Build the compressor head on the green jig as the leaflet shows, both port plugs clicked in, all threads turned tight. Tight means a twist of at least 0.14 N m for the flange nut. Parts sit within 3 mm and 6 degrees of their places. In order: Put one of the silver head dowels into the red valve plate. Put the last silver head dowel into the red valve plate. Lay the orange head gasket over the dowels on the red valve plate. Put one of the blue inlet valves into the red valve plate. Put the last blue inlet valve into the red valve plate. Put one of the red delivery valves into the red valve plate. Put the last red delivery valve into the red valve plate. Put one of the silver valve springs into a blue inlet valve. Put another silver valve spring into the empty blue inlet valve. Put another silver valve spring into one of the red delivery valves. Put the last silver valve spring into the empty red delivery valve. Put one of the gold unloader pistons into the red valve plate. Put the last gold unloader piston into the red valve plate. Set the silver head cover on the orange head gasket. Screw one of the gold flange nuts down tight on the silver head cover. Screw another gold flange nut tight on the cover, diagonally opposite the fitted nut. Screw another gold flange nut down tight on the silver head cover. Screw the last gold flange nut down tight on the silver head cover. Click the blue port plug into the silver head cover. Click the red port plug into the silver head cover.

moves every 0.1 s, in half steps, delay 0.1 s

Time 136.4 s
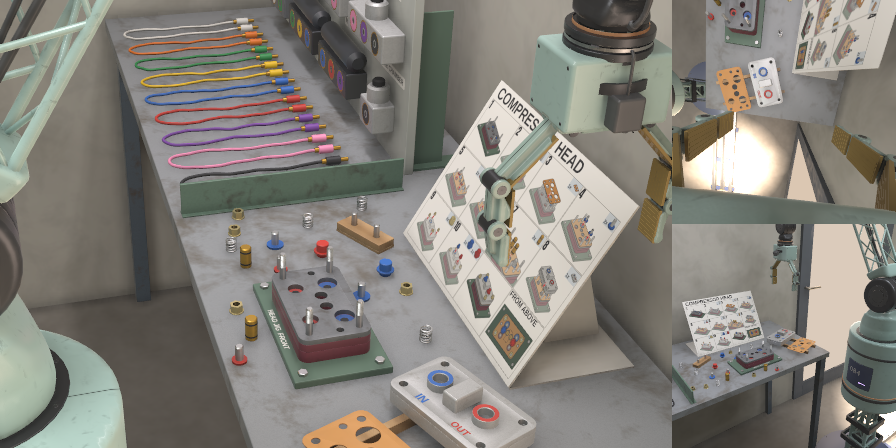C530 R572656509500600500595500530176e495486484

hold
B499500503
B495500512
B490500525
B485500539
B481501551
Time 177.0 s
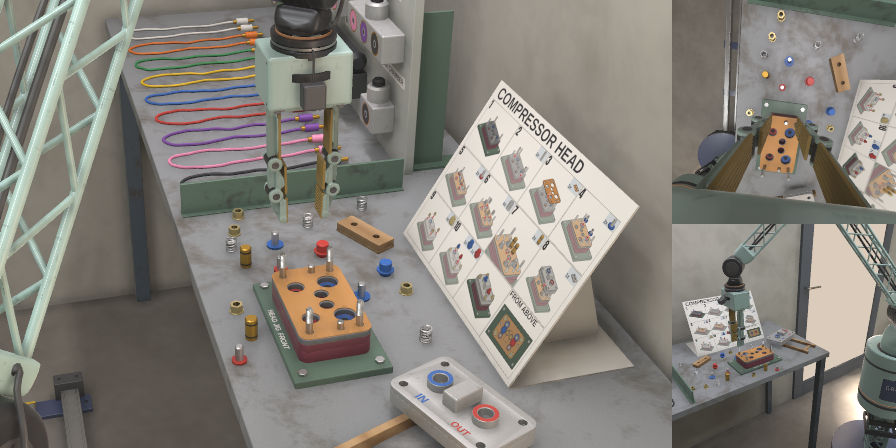C530 R492693602500600499596500529034e460535519

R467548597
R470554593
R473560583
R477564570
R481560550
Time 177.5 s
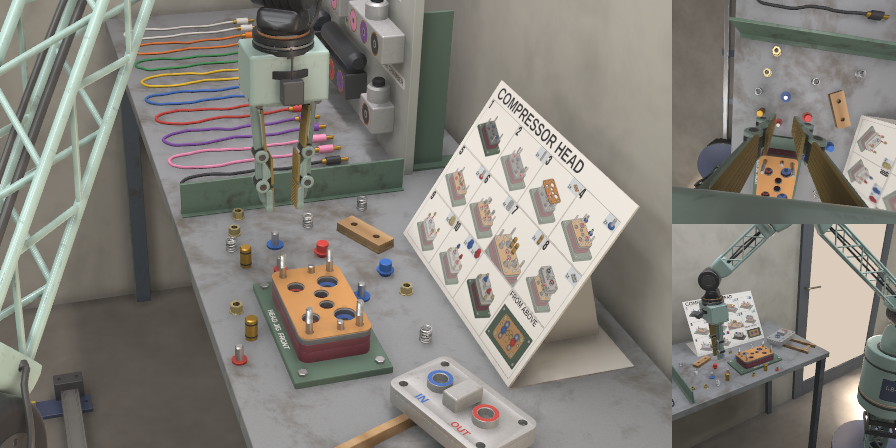C530 R485705625500600497596501529034e458552538

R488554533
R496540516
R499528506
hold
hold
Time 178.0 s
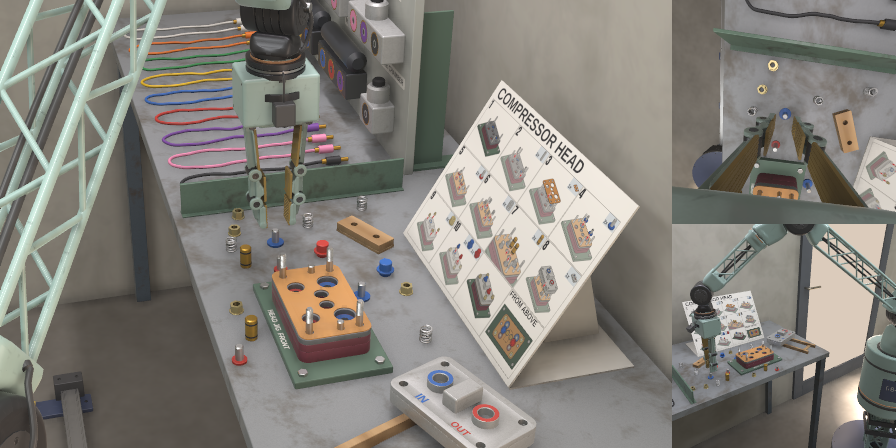C530 R483716631500600499596500529034e458558543

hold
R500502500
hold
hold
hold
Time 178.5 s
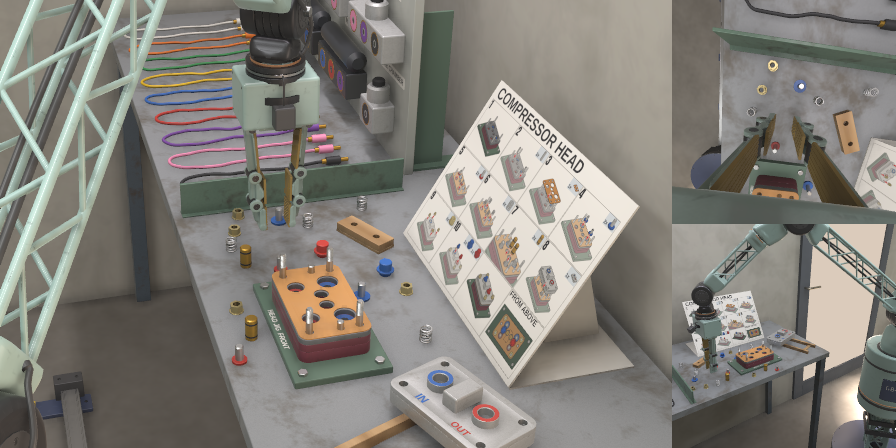C530 R483716631500600500596500529034e458558542

R498496512500492500500
R501494524500484500500
R501492540500476500500
R501492553500470500500
R501492559502468500500
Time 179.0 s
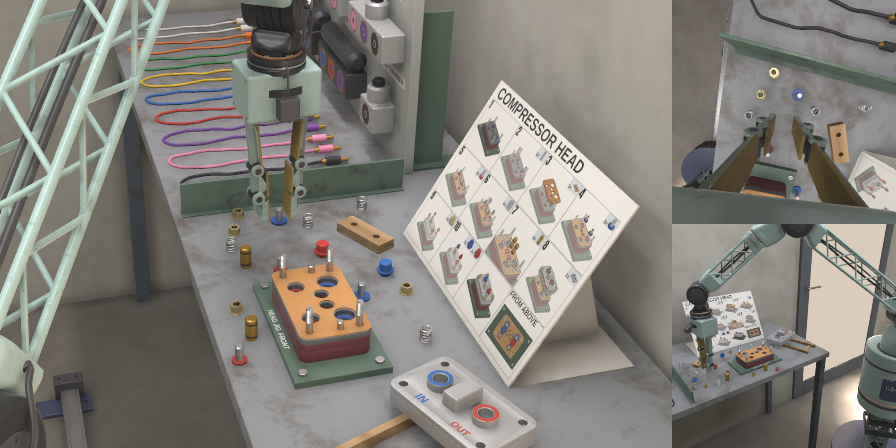C530 R483714639500600499590501544034e458562546

R501496557502468500500
R502502551502476500500
R502506545502484498500
R501512526
R501512510
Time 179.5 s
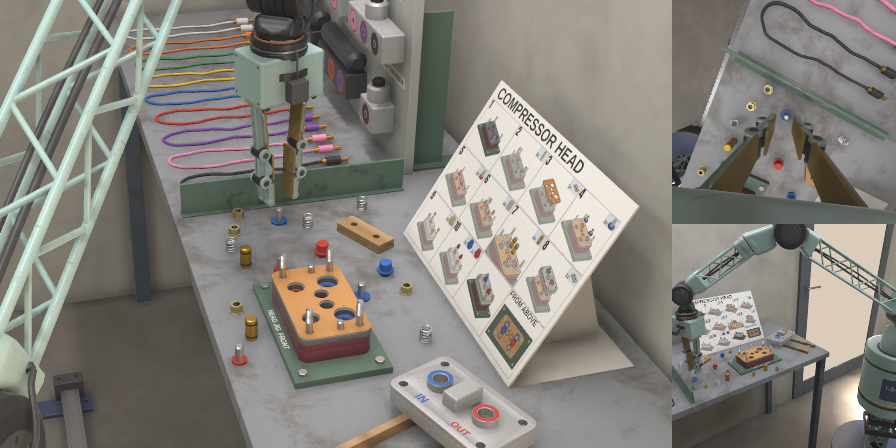C530 R483715651500600499580501560034e458572552

R500510500
R502504500502500500500
R500500500
hold
hold
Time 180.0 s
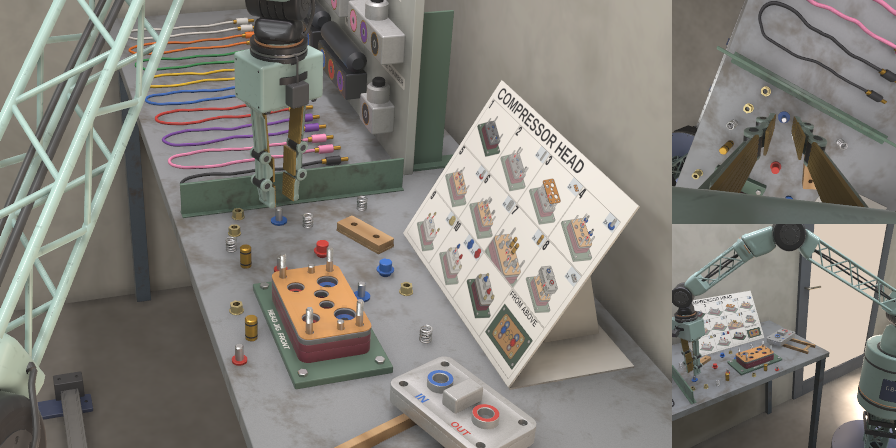C530 R483716651500600500580500560034e458572552

hold
hold
R500506500
R500516500
R500526500
R502530500
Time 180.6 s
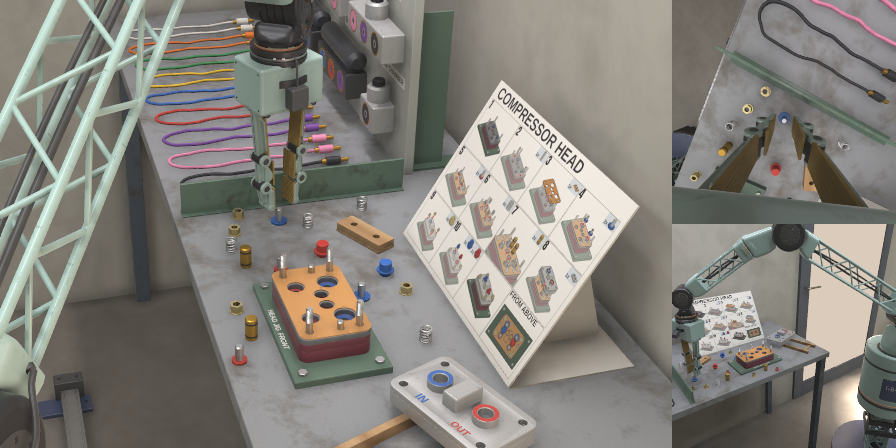C530 R483719651500600500580500560034e458573553

R502526502
R500518502
R500508500
R500504500
hold
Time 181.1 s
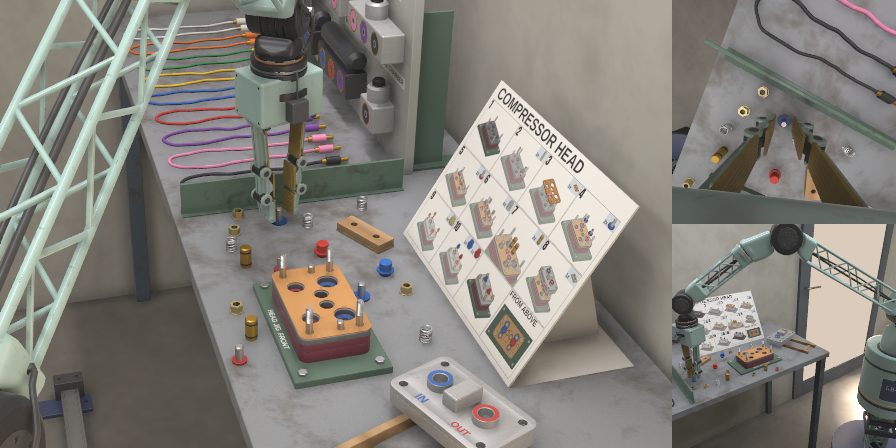C530 R483723651500600500580500560034e458575554

hold
R500500500500500500475
hold
hold
hold
hold
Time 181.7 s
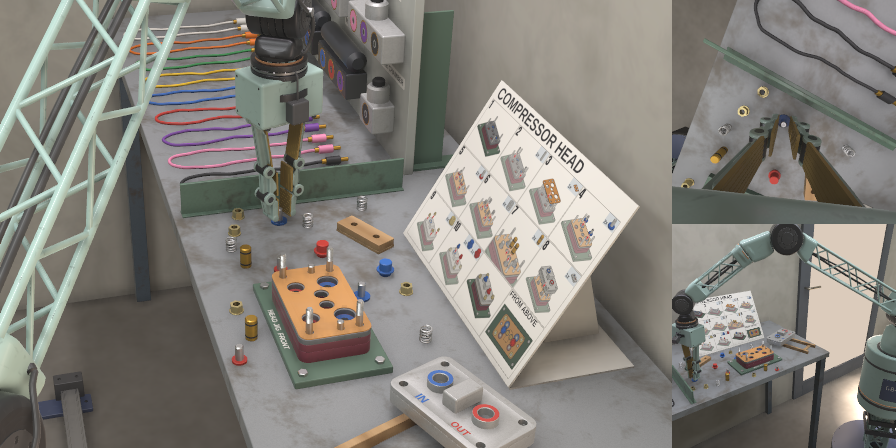C530 R483723651500600500580500560011e458575554

hold
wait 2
R500484498
R501464494500502500500
R507434479500506500500
R513416461500510500500
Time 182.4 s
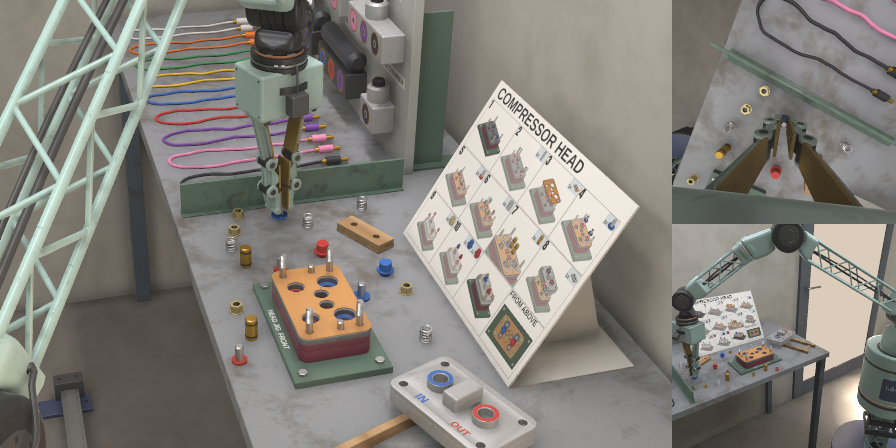C530 R484716649500600500581500559011e458570551

R520412438500512500500
R522420424500512502500
R525432413498514502500
R530438405496514501500
R531446403496514499500
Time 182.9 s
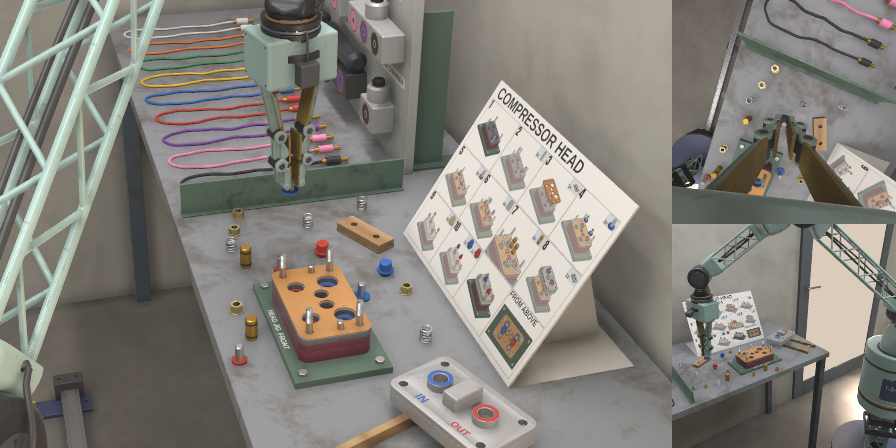C530 R490697629500600502587499549011e460548533

R531454401496512501500
R531458397496512501500
R534464395494514501500
R534474393494514499500
R534488395494514499500
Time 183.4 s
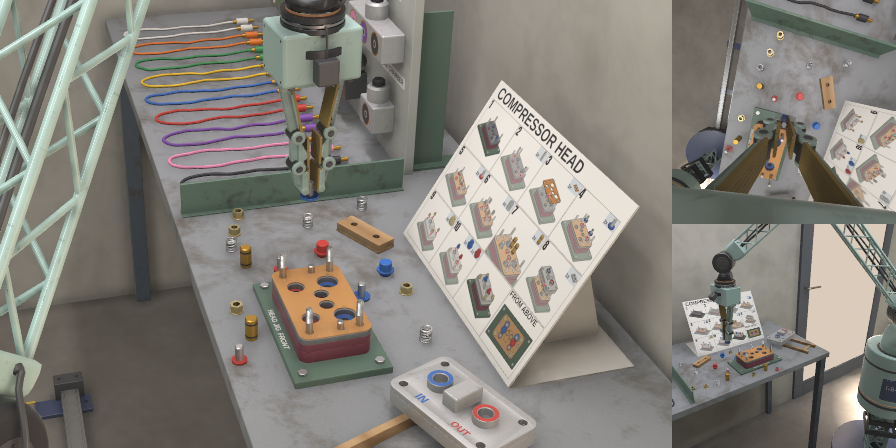C530 R498686603500600502593499538011e463531514

R528512405496512501500
R524538422496510501500
R517568450494508499500
R510582473494506499500
R503580490496504499500
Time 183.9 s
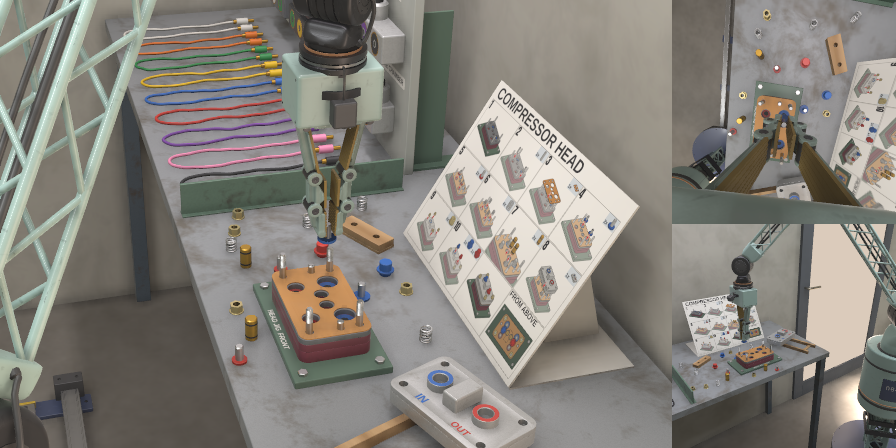C530 R504698586499600501596500530011e468530510

R501566496
R498544500
R500528500
R500512500
hold
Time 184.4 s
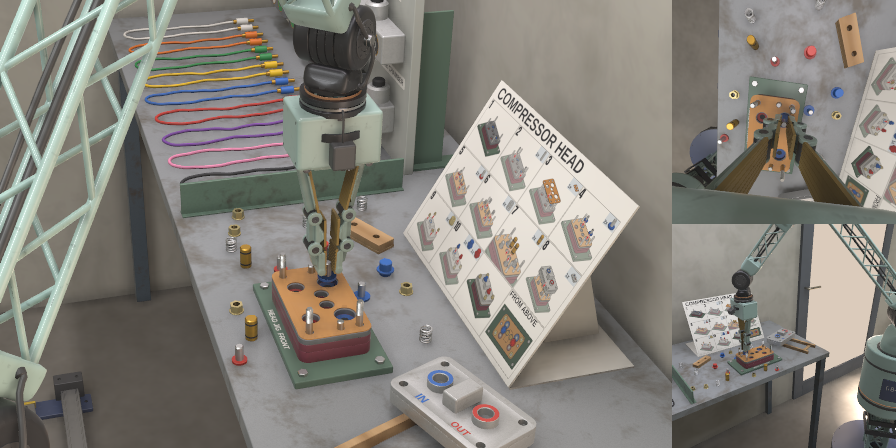C530 R504709586500600500596500529011e471535516

hold
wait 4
R500502500
R500504500
R500508500
R500512500
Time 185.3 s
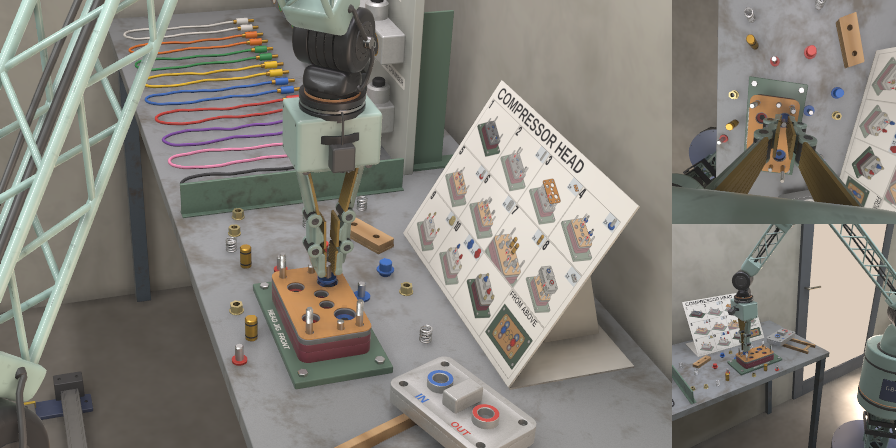C530 R504709586500600500596500529011e471536516

R500514500
R500512500
R500510500
R500508500
R500504500
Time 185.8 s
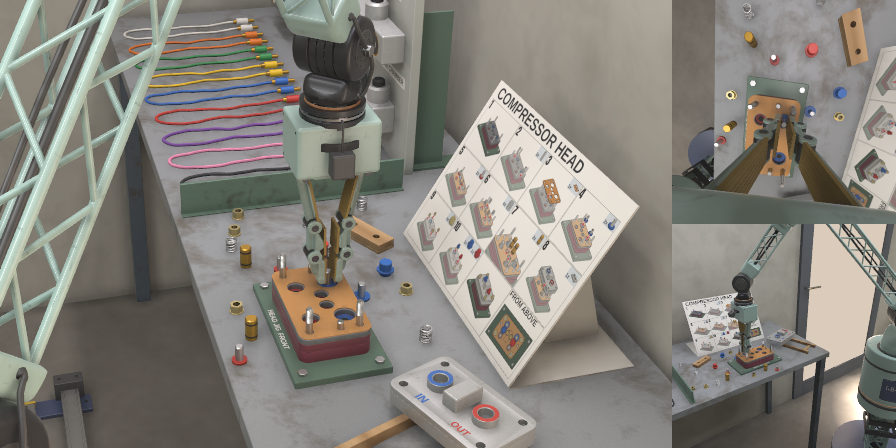C530 R504712586500600500596500529011e471537518

hold
hold
R500502500500500500508
hold
hold
R500500500
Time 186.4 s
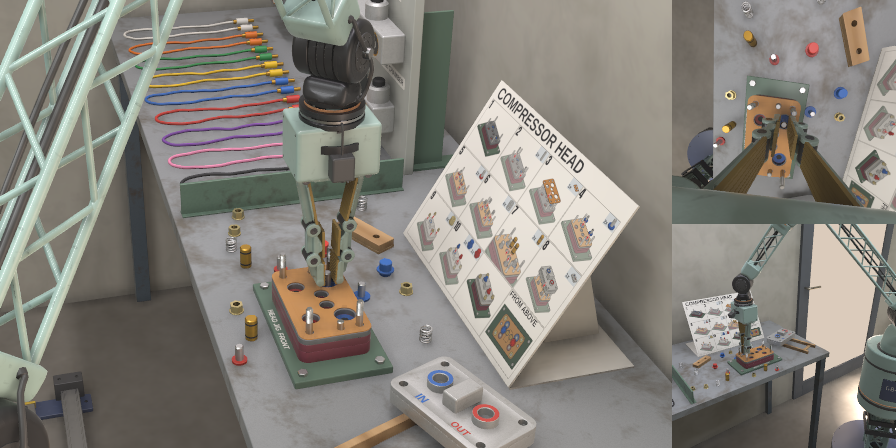C530 R504713586500600500596500529019e471537518

R500490500
R500474500
R502454500
R502438502
R515442510500500500515
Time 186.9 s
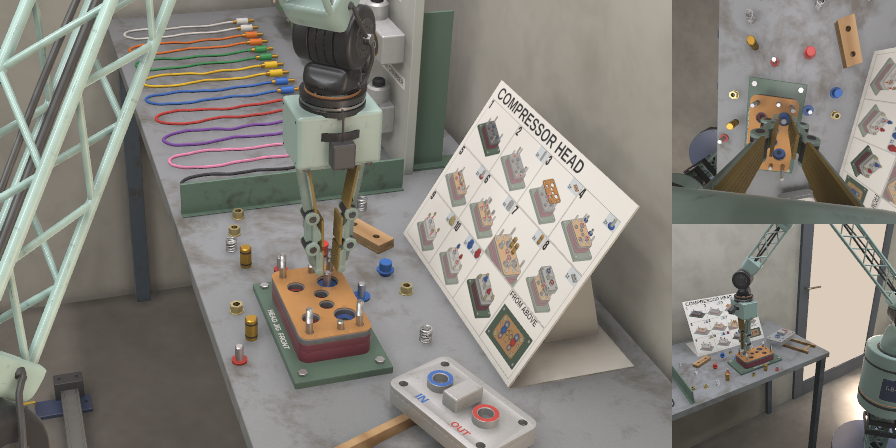C530 R504704586500600500596500529019e469533513

R535456525
R554482537
R561502540
R550526533
R530550520
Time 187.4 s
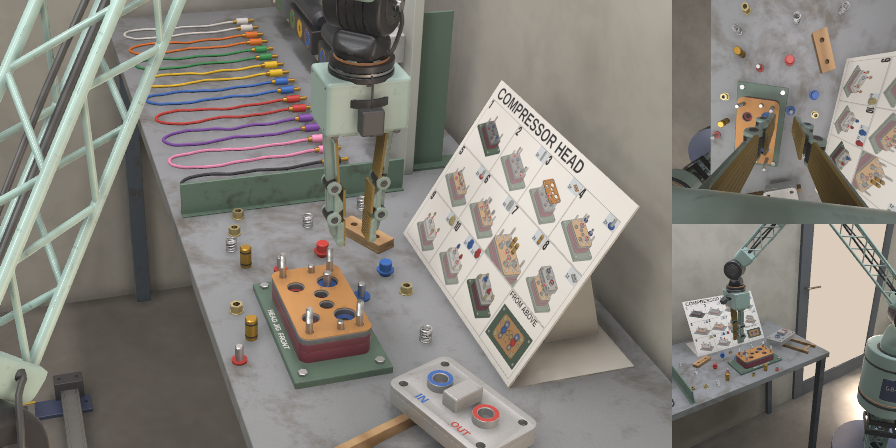C530 R516700594499600499596501529034e475537516

R509564507
R502568502
R500556500
R500538500
R500520500
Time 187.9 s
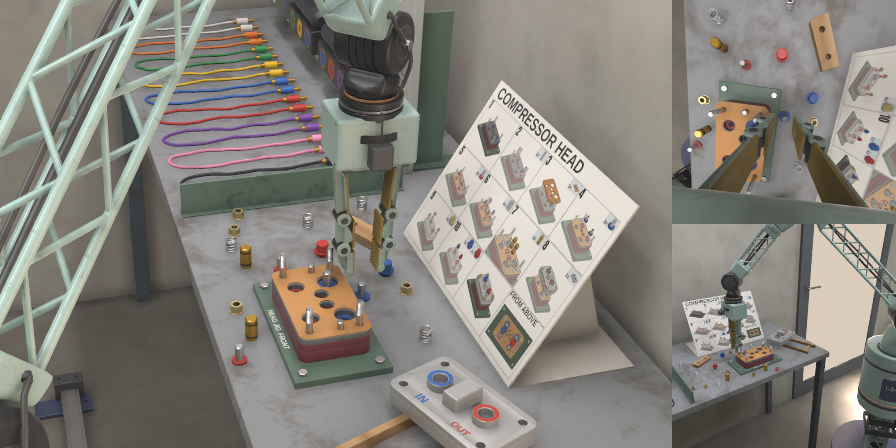C530 R517715595499600500596501529034e479545523

R500506500
R500502500
hold
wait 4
R500488500
R500476500500502500500
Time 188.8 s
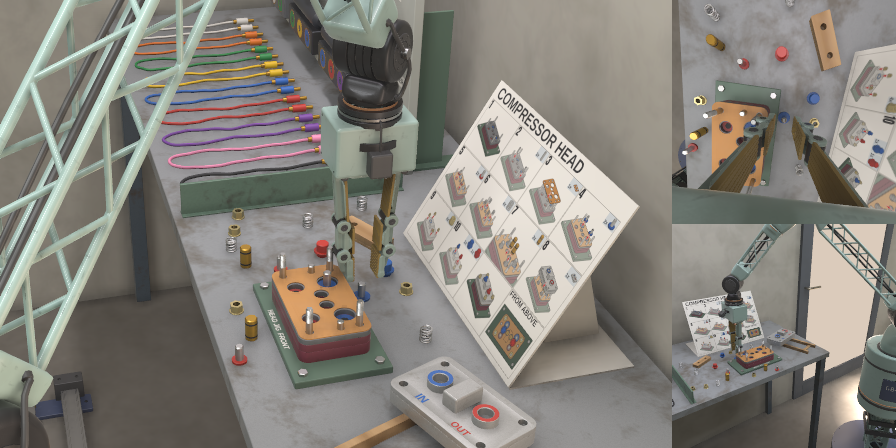C530 R517716595500600500596500529034e479545523

R500470500500510500500
R500474500500522500500
R500484500500546500500
R500490500500568500500
R500496500498582500500
